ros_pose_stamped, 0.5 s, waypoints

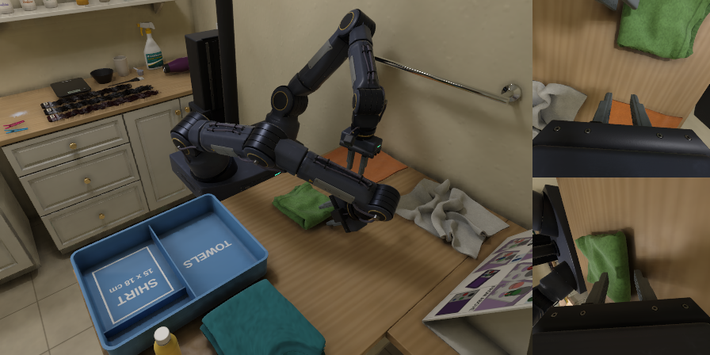R 488 -4 36, -71 0 -71, 71 -1 -71, 43. L 448 147 113, 0 0 -100, -99 -17 0, 30. Base. Camera 964 -587 733, -63 48 -61, 60 80 0
right_pose: {position: {x: 0.4877, y: -0.0038, z: 0.0362}, orientation: {x: -0.655, y: -0.651, z: 0.273, w: 0.270}}
right_gripper: {position: 0.0425}
left_pose: {position: {x: 0.4479, y: 0.1465, z: 0.1130}, orientation: {x: -0.764, y: 0.645, z: 0.002, w: 0.000}}
left_gripper: {position: 0.0297}
base: {forward: 0.0000, left: 0.0000, turn_left: 0.000}

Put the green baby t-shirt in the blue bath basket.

right_pose: {position: {x: 0.4677, y: -0.0047, z: 0.0320}, orientation: {x: -0.655, y: -0.651, z: 0.271, w: 0.270}}
left_pose: {position: {x: 0.4481, y: 0.1454, z: 0.1130}, orientation: {x: -0.764, y: 0.646, z: 0.002, w: 0.001}}
